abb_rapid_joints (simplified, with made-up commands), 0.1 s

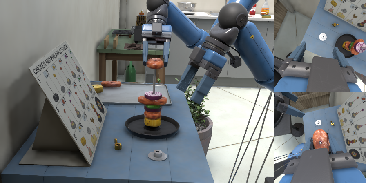R joints -23 30 96 33 -100 -43, 559 120 238, 12 63 -77, 98 -18 0, 55. L joints 17 9 128 6 -109 -8, 504 325 199, 46 5 -88, 10 -100 0, 94. Torso joints 680. Base. Camera 778 1197 474, -14 -94 -30, -99 14 3
T_ROB_R: MoveAbsJ [-23.3,30.5,96.1,32.9,-99.7,-42.9], v10, fine, tool0;
T_ROB_R: g_MoveTo 54.9;
T_ROB_L: MoveAbsJ [17.2,8.5,128.2,5.7,-109.3,-8.3], v10, fine, tool0;
T_ROB_L: g_MoveTo 94.0;
Set_torso [679.8];
Set_base [0.0,0.0,0.0];

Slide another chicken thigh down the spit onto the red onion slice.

T_ROB_R: MoveAbsJ [-23.3,30.1,95.6,32.8,-99.0,-43.4], v40, fine, tool0;
T_ROB_R: g_MoveTo 52.4;
Set_base [-0.1,0.0,0.0];
